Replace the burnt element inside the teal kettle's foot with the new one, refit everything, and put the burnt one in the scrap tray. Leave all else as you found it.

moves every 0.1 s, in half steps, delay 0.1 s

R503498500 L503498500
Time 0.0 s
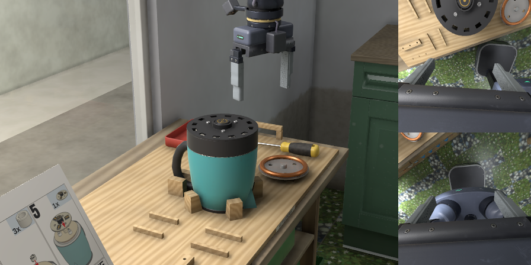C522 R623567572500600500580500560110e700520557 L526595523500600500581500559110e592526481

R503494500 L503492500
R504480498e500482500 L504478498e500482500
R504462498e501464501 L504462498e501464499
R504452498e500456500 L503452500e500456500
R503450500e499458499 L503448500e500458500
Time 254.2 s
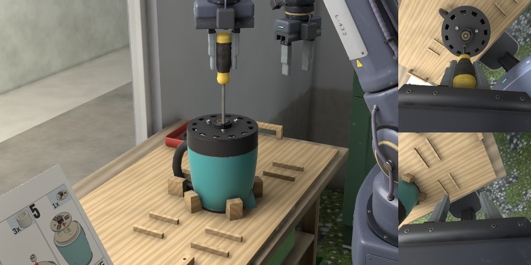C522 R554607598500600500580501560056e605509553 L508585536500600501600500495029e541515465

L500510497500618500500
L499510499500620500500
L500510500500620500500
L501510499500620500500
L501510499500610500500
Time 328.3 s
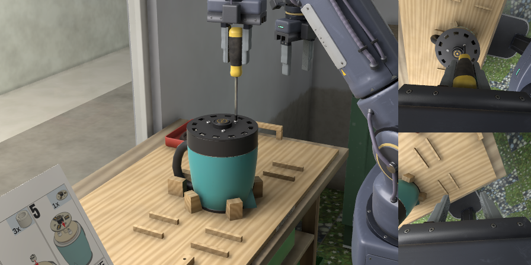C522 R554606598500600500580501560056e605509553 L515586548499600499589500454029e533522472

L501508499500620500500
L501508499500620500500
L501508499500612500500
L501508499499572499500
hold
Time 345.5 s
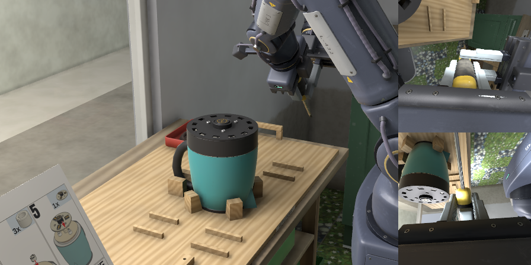C522 R549606551468575442587499451027e614507553 L549603551535571562534429562029e530519449

hold
hold
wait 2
L501498499
L501496496
L495482485
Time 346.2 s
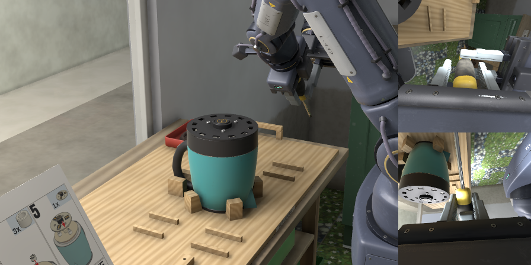C522 R549606551468575442587499451027e614507553 L549603551535571561534429562050e530519449

L486466471
L474450451497500500500
L465440437493500504500
L461440425485500510500
L459448418475500515500
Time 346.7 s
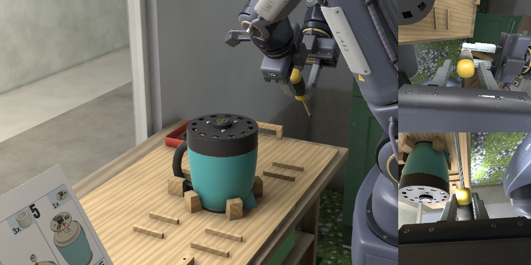C522 R549606551468575442587499451027e614507553 L543591540533573559536432564050e542513435

L464462422468500517500
R501500501 L465472429465500519500
R502502507503494503500 L468480435465500519500
R505506515506488503500 L470480436465500519500
R508514524510480504500 L470480436465500519500
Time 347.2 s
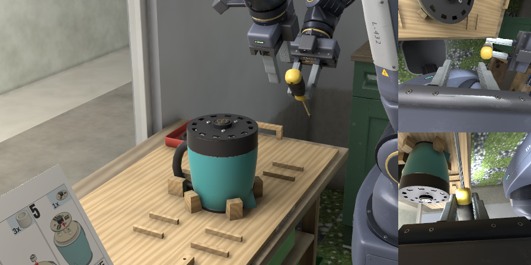C522 R549606552469575442589501454027e612508553 L533583520520592535544460580050e552510430

R507518531513474504500 L470480436467500521500
R508520538516470504500 L472480436467500521500
R507522539517468505500 L475480441469500518500
R508522541517468505500e460512501 L480484454475498515500
R508522541517468505500 L486488468482498510500
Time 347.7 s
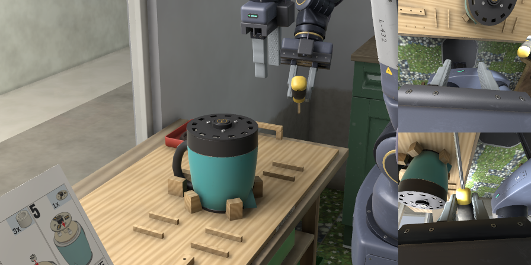C522 R550611561480581445597508476027e604510554 L526578505505600509548490587050e554510429

R507522542519468504500 L494494480
R507522542517468505500
R507522542517468505500
R507522542517468505500
R507522542517468505500
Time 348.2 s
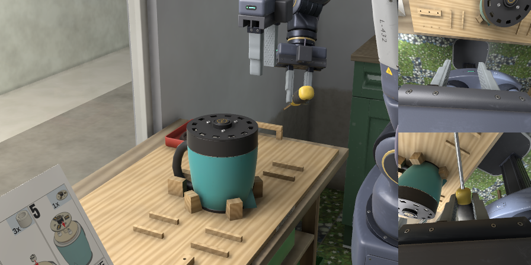C522 R551618572491588454599514508027e595513556 L524577501500600501548499588050e555510428

R506522544517468505500
R506522544519468504500
R507520542517468505500
R507520542517468505500
R506520544517468505500
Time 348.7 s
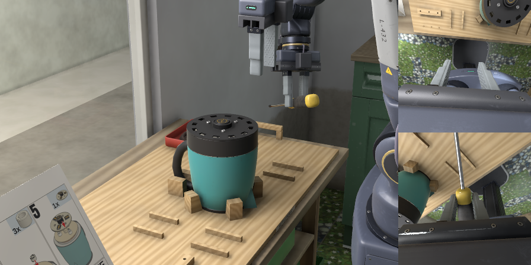C522 R553624584499594467591514540027e590516559 L524577501500600501548499588050e555510428

R504520542517468505500
R506522544517468505500
R506522544517468505500e485510505
R504524545517468505500
R503530544517470505500 L501498499
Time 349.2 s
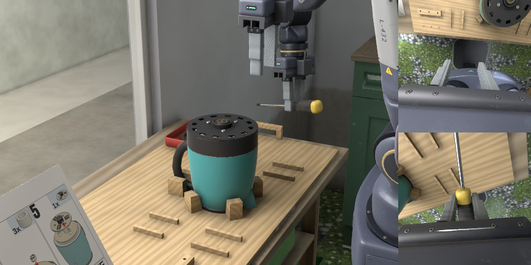C522 R554631598502599484571509569027e586519562 L524577501500600501548499588050e555510428

R504538542517470505500
R504558537517472505500
R504578534514474505500
R503590520509484503500
R502588507
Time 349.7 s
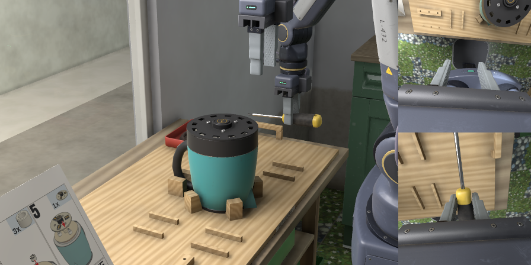C522 R554645608500600498552501585027e581525568 L524576501500600501548499588050e555510428

R501572499
R501550499
R501530499
R501518499500500500529
R501508499
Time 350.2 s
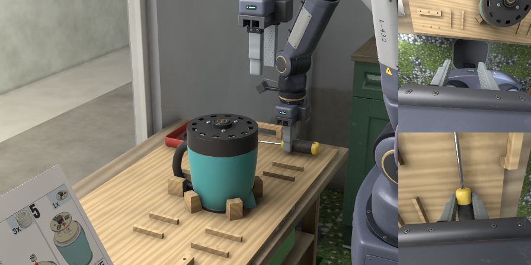C522 R554663609500600499550500586027e573536576 L524576501500600501548499588050e555510428

hold
hold
hold
hold
hold
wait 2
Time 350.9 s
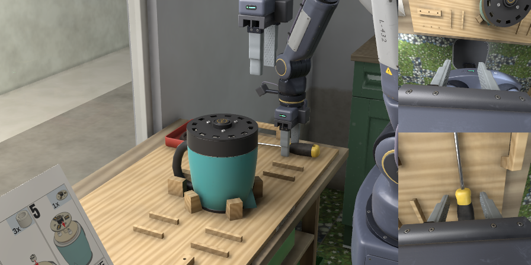C522 R554663609500600499550500586056e573536576 L524576501500600501548499588050e555510428

hold
L503500500
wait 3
R501478499
R501456499
R501430499
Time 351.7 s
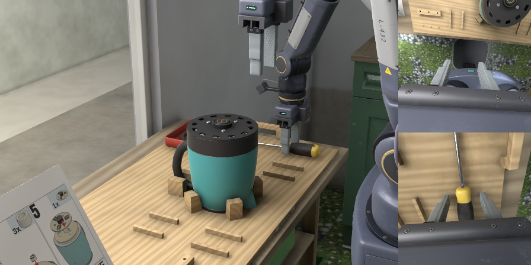C522 R554660609500600500550500586056e574535576 L524577501500600501548499588050e554510429

R501412499
R501402499e538446456
R501396499e542450455
R501396499e548454460
R501406499500500500500e546462469
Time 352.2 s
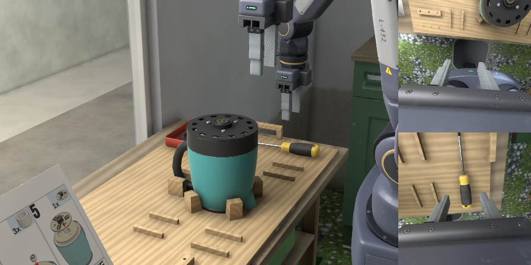C522 R554636608500600500550500586056e584522566 L524577501500600501548499588050e554510429

R500424500
R503446500
R503472500
hold
hold
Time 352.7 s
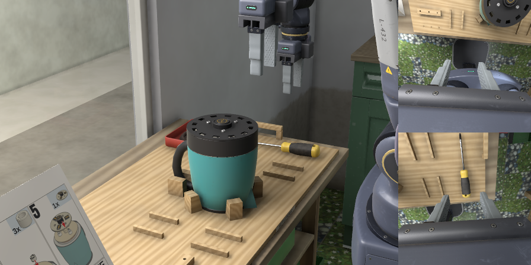C522 R554621609500600499550500586056e594515560 L524577501500600501548499588050e554510429

R501500499
hold
hold
hold
hold
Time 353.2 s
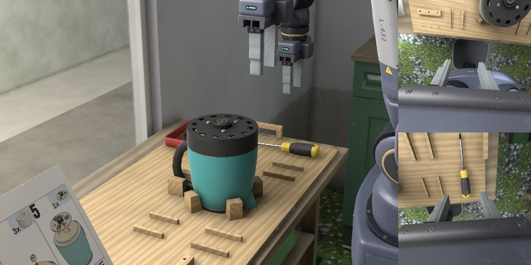C522 R554621609500600499550500586056e593515560 L524577501500600501548499588050e554510429

hold
hold
hold
